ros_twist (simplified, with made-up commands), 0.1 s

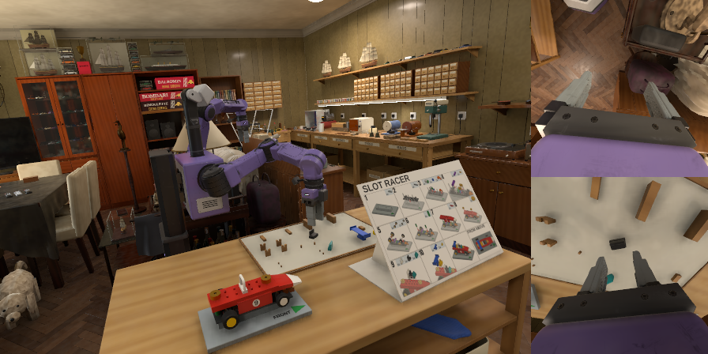R 350 -509 79, 0 0 -100, 89 46 0, 46. L 418 404 288, 0 0 -100, 0 100 0, 94. Base. Camera -164 -1340 492, 36 90 -24, 91 -39 -9

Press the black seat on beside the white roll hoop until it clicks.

right_twist: {linear: {x: -0.009, y: 0.010, z: -0.096}, angular: {x: 0.00, y: 0.00, z: 0.09}}
right_gripper: {position: 0.046}
left_twist: {linear: {x: 0.000, y: 0.000, z: 0.000}, angular: {x: 0.00, y: 0.00, z: 0.00}}
left_gripper: {position: 0.094}
cmd_vel: {linear: {x: 0.000, y: 0.000}, angular: {z: 0.00}}
